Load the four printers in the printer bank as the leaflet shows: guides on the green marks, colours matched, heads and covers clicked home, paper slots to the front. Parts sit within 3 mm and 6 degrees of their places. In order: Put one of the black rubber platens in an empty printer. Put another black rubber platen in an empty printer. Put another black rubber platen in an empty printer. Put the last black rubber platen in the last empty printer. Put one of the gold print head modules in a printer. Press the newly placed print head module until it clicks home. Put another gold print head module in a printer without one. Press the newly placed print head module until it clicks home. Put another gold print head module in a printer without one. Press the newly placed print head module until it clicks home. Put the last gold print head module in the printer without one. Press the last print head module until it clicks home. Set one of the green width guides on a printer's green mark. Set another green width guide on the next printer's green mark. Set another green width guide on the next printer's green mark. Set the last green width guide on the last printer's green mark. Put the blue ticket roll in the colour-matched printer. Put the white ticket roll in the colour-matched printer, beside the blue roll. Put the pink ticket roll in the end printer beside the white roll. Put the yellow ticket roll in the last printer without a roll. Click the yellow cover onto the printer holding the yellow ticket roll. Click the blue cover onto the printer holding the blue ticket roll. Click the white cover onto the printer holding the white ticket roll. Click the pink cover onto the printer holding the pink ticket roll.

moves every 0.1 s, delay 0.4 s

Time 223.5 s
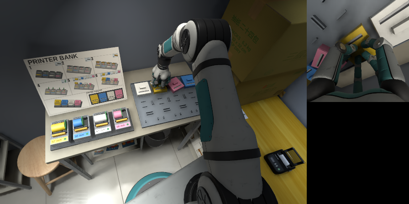C557 R531692404500600501471499596016t500486647i524492646m510514648r490514647l474491647e541560329

Rm488481486r511482487l522507488
hold
Ri480506489
Rl522506488
hold
hold
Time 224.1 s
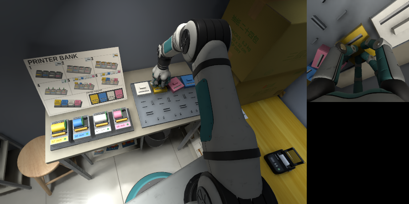C557 R531692404500600501471499596011t500488646i522493645m507512646r493512646l476492646e541560329

R500492499m490481487r510482487
R499483498
R495474494
R488468488
R477469477
R468474469
R462481465
R459486465m490481487r509482487l522505488
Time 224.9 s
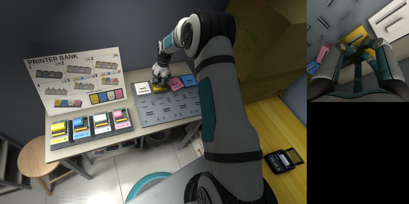C557 R529684402500600501472499596011t500487646i522492646m508512646r493512646l476492646e541555327

R457491465
R456494466
R455496467
R454497468499499501500t500515491i479506489m491482488r508482488l522506488
R454498470
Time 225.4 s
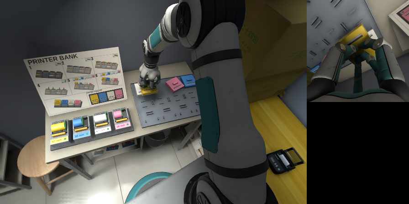C557 R511673385500600501472499596011t500487646i522492646m508511646r493511645l476492646e532539316

R454499471499500500500
R453499472499500500500
R452499472i479505489m492481488
R452499473
R452499473
